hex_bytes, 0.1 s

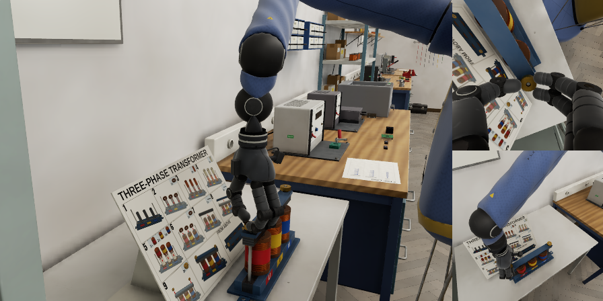R 58 382 808, 0 100 0, 54 -1 -84, 19, tips 0 -22 158, 15 19 161, -15 20 161. Base. Camera 551, 0 26 97, 100 -1 0

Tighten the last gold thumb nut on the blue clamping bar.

8077FA80780580BA5FF8C800800800800800800800800800800800800
